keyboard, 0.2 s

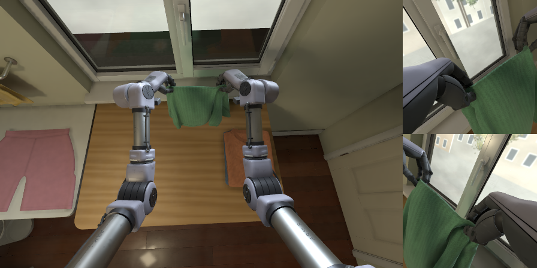R 83 636 459, -36 92 17, -40 -32 86, 1, tips 17 44 122, 22 60 126, 5 60 126, -12 58 120, -29 53 109. L -129 635 453, 35 92 20, -28 30 -91, 1, tips 16 -44 123, 22 -60 126, 5 -60 127, -12 -57 120, -29 -51 109. Base. Camera 1045, 0 93 36, 100 0 0

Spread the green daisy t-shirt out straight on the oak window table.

R> x1 L> x1 B 18 54 0.0
